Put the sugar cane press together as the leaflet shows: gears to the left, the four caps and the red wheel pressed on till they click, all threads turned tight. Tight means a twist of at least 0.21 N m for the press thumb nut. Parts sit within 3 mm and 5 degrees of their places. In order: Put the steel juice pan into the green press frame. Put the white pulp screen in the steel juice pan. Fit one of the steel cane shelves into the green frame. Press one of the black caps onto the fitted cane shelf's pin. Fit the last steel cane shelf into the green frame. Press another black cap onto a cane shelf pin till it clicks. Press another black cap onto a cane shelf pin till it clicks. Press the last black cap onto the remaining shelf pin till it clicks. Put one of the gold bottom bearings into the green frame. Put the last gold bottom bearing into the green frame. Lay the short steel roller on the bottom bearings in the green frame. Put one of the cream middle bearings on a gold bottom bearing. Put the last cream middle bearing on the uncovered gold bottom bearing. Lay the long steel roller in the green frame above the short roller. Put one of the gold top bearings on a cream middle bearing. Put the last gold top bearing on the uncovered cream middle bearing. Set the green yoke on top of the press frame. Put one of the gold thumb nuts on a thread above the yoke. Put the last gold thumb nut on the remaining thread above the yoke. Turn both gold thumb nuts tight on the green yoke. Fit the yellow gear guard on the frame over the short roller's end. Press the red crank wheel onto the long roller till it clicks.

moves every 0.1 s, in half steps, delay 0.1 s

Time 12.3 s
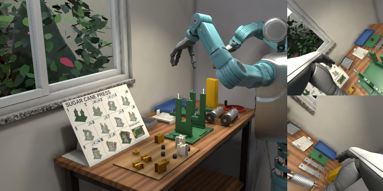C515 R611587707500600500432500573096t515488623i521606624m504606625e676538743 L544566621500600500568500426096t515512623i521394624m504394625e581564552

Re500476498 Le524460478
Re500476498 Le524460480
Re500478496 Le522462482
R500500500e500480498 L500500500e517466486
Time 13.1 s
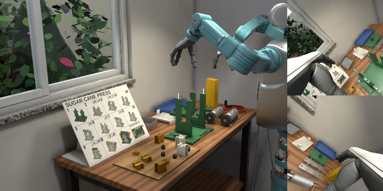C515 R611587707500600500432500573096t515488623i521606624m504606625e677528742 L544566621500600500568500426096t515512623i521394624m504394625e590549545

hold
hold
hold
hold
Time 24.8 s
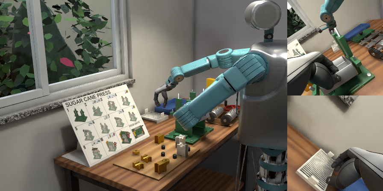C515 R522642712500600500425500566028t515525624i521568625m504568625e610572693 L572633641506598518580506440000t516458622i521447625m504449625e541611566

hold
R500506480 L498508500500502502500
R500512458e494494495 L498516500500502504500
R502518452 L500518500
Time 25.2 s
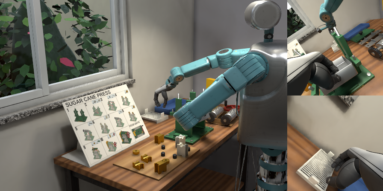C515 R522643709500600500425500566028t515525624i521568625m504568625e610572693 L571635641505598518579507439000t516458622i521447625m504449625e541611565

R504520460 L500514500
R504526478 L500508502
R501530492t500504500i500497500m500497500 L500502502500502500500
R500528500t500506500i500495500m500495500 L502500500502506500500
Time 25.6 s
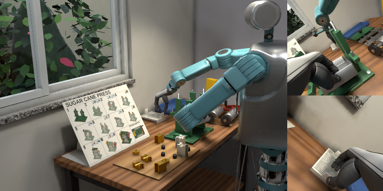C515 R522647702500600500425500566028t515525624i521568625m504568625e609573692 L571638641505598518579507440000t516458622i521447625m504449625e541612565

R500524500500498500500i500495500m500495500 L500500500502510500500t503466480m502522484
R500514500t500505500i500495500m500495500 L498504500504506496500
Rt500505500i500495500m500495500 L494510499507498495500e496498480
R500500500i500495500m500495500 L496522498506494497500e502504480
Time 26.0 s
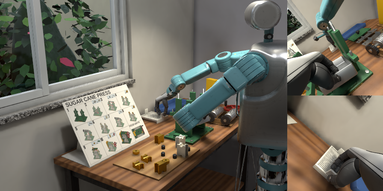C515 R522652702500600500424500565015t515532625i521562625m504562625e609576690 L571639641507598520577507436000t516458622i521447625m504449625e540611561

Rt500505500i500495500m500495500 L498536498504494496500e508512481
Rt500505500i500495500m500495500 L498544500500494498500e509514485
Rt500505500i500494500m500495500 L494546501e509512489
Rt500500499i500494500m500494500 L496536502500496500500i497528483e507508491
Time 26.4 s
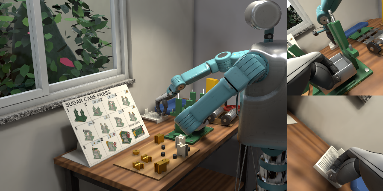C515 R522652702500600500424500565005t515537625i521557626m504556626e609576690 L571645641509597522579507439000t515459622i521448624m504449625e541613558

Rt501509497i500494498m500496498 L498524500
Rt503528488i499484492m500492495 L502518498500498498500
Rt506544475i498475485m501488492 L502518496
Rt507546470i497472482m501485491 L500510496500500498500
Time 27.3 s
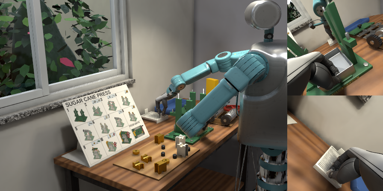C515 R522652702500600500424500565000t516540624i521553625m505554625e609576690 L570653641510597523580506441000t515461623i521449624m504449625e543615555

Lt500501500i500499500m500499500
Lt500501500i500499500
Lt500501500i500498500m499498500
Lt500501500i500498500
Lt500505500i500494500m500493500
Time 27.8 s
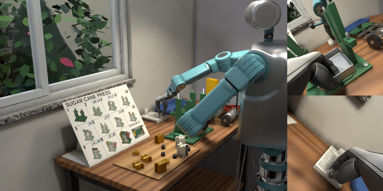C515 R522652702500600500424500565000t516540624i521553625m505554625e609576690 L571653641510597523580506441002t515463623i521447624m504447625e543615556

Lt500508501i500492501m500490500
Li500493501
Lt500502501i500495501
hold
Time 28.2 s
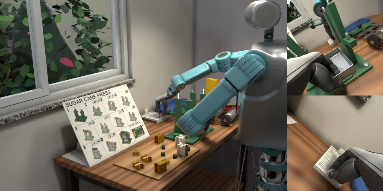C515 R522652702500600500424500565000t516540624i521553625m505554625e609576690 L570653641510597523580506441017t515470624i521439625m504437625e543615556

hold
L500496500t500502500i500497500m500498500
L500478500t500505500i500495500m500495500
L500454500500502500500i500495500
L494432501500510502500
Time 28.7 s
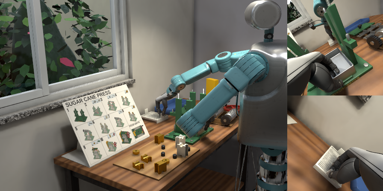C515 R522652702500600500424500565000t516540624i521553625m505554625e609576690 L570651641510597523581506441022t515471625i521435625m504435625e543615556

L488418503498518504500e464460517
L480406502497522506500e456446518
R500496500 L476398502497524506500e455440514
R500476500504498504500 L470394497495526506500e455434506
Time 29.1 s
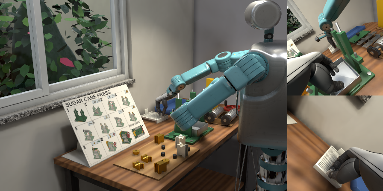C515 R522652702500600500424500565000t516540624i521553625m505554625e609576690 L568634641509597521573507432028t515474625i521432626m504432625e536607559

R502454498507494509500 L463396491495526506500e456430494
R502450498507492511500 L457402484497528506500e458428474
R505454494505494509500 L450410475495532506500
R510452481502494504500 L445428465495536508500
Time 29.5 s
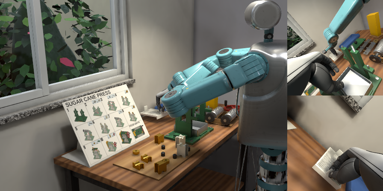C515 R522645702494600504422493563000t516540624i522554625m505554626e612571695 L560611639509598517558509419028t515474625i521432626m504432625e526592558

R516444461500494500500e510454517 L442448454495536508500
R524446438500494500500 L441476446495536508500
R531452423500496500500 L441502440495538508500
R534464411500496498500 L443530439495538508500
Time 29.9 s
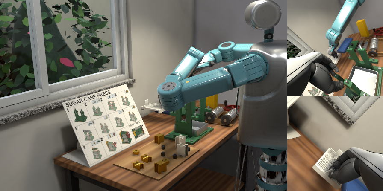C515 R526633694492600505420491559000t516540624i522554625m505554626e615562699 L548600630506599511534508406028t515474625i521432626m504432625e522582540

R535474407500496498500i497470482m500483490 L446548437495536508500
R535486407500496500500e489484489 L447566439497534508500
R532492417500496500500e485486485 L451578441497534508500
R524498436 L455586448495534508500
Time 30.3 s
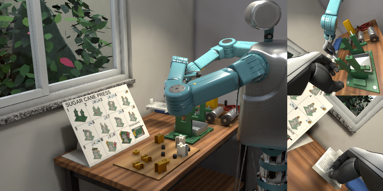C515 R533627675492600505418491557000t516540624i521554625m505554626e614558699 L536609616503600507507507400028t515474625i521432626m504432625e527580519

R514500459 L458590454495532508500
R506500480 L459594460495530508500
R500500496500498500500 L459596464495530508500
R500500500 L463592470497528508500
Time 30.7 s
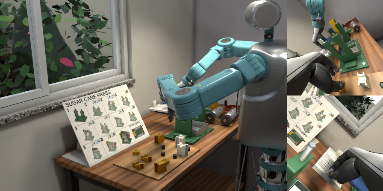C515 R537627665492600505417491556000t516540624i521554625m505554626e612557696 L525631605499600503480503402028t515474625i521432626m504432625e533582510

L466586477497526508500
L473564483497518506500
L483540490498512504500
L492520495
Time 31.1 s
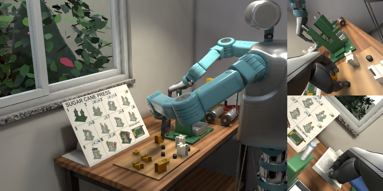C515 R537627665492600505417491555000t516540624i521554625m505554626e612557697 L519646600496600502465501406028t515474625i521432626m504432625e533586512

hold
hold
hold
R522502484498502498500
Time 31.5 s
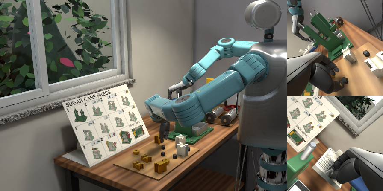C515 R537627665492600505417491555000t516540624i521554625m505554626e612557697 L518649600495600502463500407028t515474625i521432626m504432625e533587513

R545506468498504496500
R562508456498506496500e500498500
R569506450496506498500e498498498
R569506450494504499500e498502498
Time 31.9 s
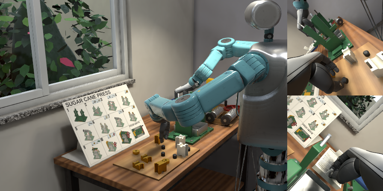C515 R547628658494600503419494558000t516540624i521554625m505554626e612558697 L518649600495600502463500407028t515474625i521432626m504432625e533587513

R569506450494504499500t508543472m500482489
R569504450494504501500
R565502452494502503500
R556504459494500503500e495512493
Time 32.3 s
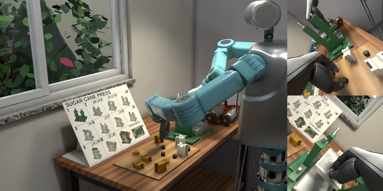C515 R562629647493600498420495560000t516540624i521554625m504554625e612559697 L518649600495600502463500407028t515474625i521432626m504432625e533587512

R543508468496500504500e493510493
R524514482498500502500
R511522491
R502516498
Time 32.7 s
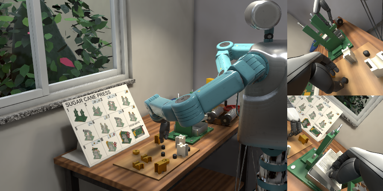C515 R569632641491599496420495560000t516540624i521554625m504554625e611562695 L518649600495600502463500407028t515474625i521432626m504432625e533587512

hold
hold
hold
R500502500500496504500
R500504500501490506500
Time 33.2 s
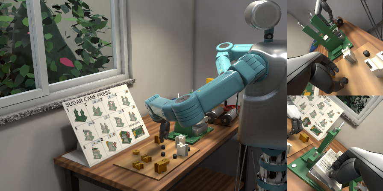C515 R569633641491600496420496560000t516540624i521554625m504554625e611564695 L518649600495600502463500407028t515474625i521432626m504432625e533587512

R500506502499492506500
R500508502498498504500t507543473i497469481
R502512500
R500512500
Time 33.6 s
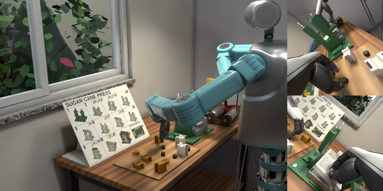C515 R569635641488599494418493557000t516540624i521554625m504554625e612565696 L518649600495600502463500407028t515474625i521432626m504432625e533587512

R500508502
R500504504
R501502508502500500500
R503502508506500497500
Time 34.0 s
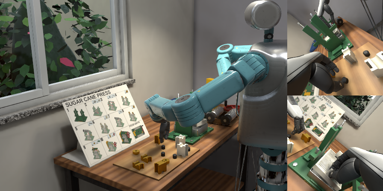C515 R569637641488599494418493557000t516540624i521554625m504554625e612566697 L518649600495600502463500407028t515474625i521432626m504432625e533587512

R500504502511498493500e484488482
R495508493513498491500
R493510491509500493500
R495510493504500496500
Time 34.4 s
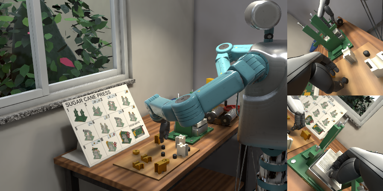C515 R569638642492600501417493556000t516540624i521554625m504554625e610565694 L518649600495600502463500407028t515474625i521432626m504432625e533587512

R498512498
R500516500
R500520500
R500520500e506526503
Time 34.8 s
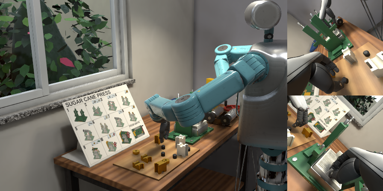C515 R569641641494600503417493556000t516540624i521554625m504554625e608567692 L518649600495600502463500407028t515474625i521432626m504432625e533587512

R500520500e508534503
R502522500e508530503
R502520498e504522500
R504518498
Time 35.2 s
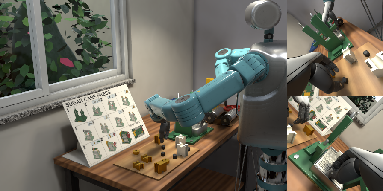C515 R569645641494600503417493555000t516540624i521554625m504554625e609573692 L518649600495600502463500407028t515474625i521432626m504432625e533587512

Rt506542473
R500504500
hold
hold
Rt504534482i498476487m501487492 L500520502
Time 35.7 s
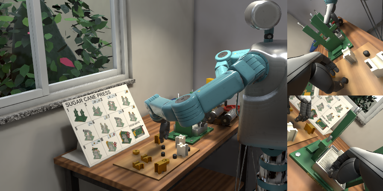C515 R569648641493600503417493555000t516540624i521554625m504554625e610575692 L518649600495600502463500407028t515474625i521432626m504432625e533587512

Rt501512496i499491497m500495498 L500542502t500496500i500503500m500503500
Rt500499500i500501500m501500500 L500544500t500494500i500506500m500505500
R500496500t501500500i501500500m501500500 L502534500t500494500m500505500
R502474500500496498500t501500500i500500499m501501500 L500518500t500495500i500506500m500505500
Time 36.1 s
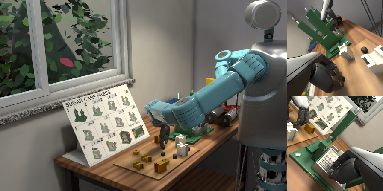C515 R569647641493600503417493555001t515539624i521555626m503555626e610575692 L518655600495600502463500407022t515472625i521434626m504434625e534590514

R502448502500492500500t500500499i500501499m500501499 L500506500t500495500i500506500m500505500
R502420504500484500500t500497499i500504499m501505499e512436525 Lt500495500i500506500m500505500
R503402508500476498500t500489499i500510499m501511499e523416534 Lt500499500i500502500m500501500
R505394516500472498500t500484500i500515500m501516500e540414542 Lt501493498i499505498m500501499
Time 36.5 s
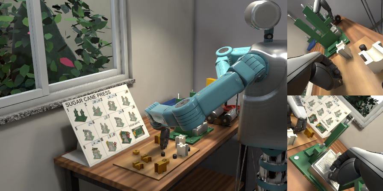C515 R569637641494600502414493550005t516537624i521558625m503557625e611567695 L518658600495600502463500407012t515467625i521440626m504440626e534591514

R506394523500472498500t500482501i500517501m500517501e554416545 Lt502487495i499508496m500502498
R507398533500470498500t499482501i500517501m500517501e572420549 Lt502483494i499511496m501504498
R506404543500466498500t499482500i500517500m500517500e592430553
R505416555500464498500t500482500i500517500m500517500e604448552 Li499511496m501506498
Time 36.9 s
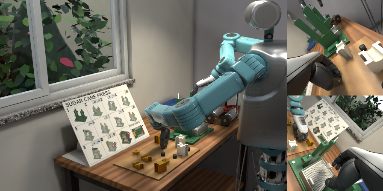C515 R571612647495600501404494527050t515515625i522579626m504579626e628546707 L518658600495600502463500407009t515464624i521441625m504440625e534591514

R504432563500464498500m500512500e608466544
R505452573500462498500 Lt501488496i499510496m500505498
R505472579500462498500 Lt501490497i500508498m500503499
R502492585502462498500
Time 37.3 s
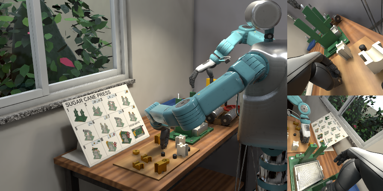C515 R572600659496600500400496503078t515500624i522593626m504594626e646541714 L518658600495600502463500407009t515465624i521441625m504441625e534591514

R502510587502462498500
R504528591500462498500
R504542593500464498500
R506556591502464498500
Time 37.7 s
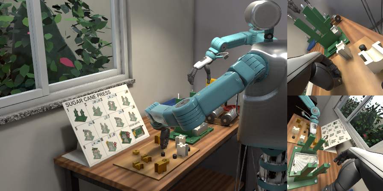C515 R573601678497600499403497475079t515499624i522593626m504594626e661547719 L518658600495600502463500407009t515465624i522441626m504440625e534591514

R506564589502464498500
R506568585502466500500
R509570581502468500500
R511574577502468498500e482538500
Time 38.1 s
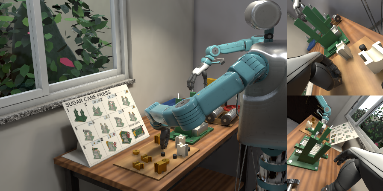C515 R574616699498600499414498449079t515499624i522593626m504594626e665559720 L518658600495600502463500407009t515465624i522441626m504440625e534591514

R509578573502468498500
R510580571502470500500
R514580570502470500500
R514576566502472498500
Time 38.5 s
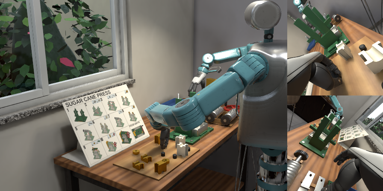C515 R576630713499600499426498433079t515499624i522593626m504594626e660566720 L518658600495600502463500407009t515465624i522441626m504440625e534591514

R513570559504476498500
R510552545504484500500
R507534529502490500500
R505516514
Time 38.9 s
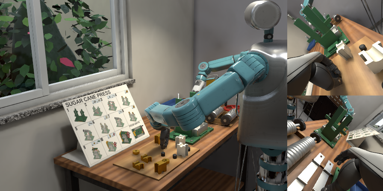C515 R579645726500600499439499421079t515499624i522594626m504594626e651575717 L518658600495600502463500407009t515465624i522441626m504440625e534591514

hold
hold
hold
hold
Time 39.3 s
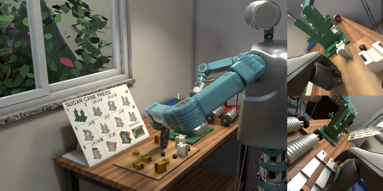C515 R580647727500600500440500420079t515499624i522594626m504594626e649577716 L518658600495600502463500407009t515465624i522441626m504440625e534591514

R500522500
R502542500502498500500t500503500i500498500m500498500e485516493
R500546500t500508500i500493500m500492500e481518490
R500536502t500512500i500489500m500488500
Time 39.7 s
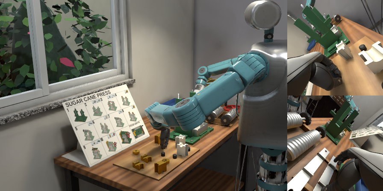C515 R580653728500600500441500419077t515501624i522592626m504593626e648579715 L518658600495600502463500407009t515465624i522441626m504440625e534591514

R500522500t500503500i500499500m500500499
Rt500506500i499498500m500500499
Rt500512500i499494500m500498499
Rt500515500i499491500m500495500
Ri500491500
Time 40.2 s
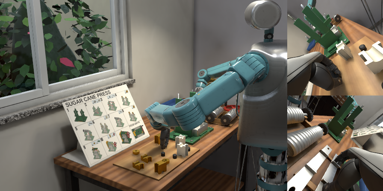C515 R580656728500600501441500419064t515509625i521587626m504588625e646581714 L518658600495600502463500407009t515465624i522441626m504440625e534591514

Rt501515499i500489500m500493500
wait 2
R500474500m500495499
R498446498
R491418489
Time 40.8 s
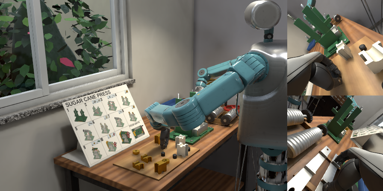C515 R580653728500600501441501419063t515509625i521586626m504587625e647580715 L518658600495600502463500407009t515465624i522441626m504440625e534591514

R480408476e515450513
R467412461e501452510
R457422446e488460505
R450434435e476468500
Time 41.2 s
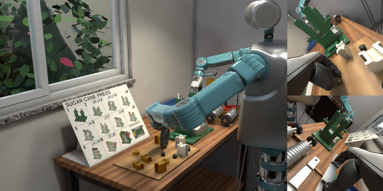C515 R575635721500600501441501419063t515509625i521586626m504587625e650570717 L518658600495600502463500407009t515465624i522441626m504440625e534591514

R444442431498500500500e470472493
R444450427e465476491
R445454423e463478489
R445458419e459478486
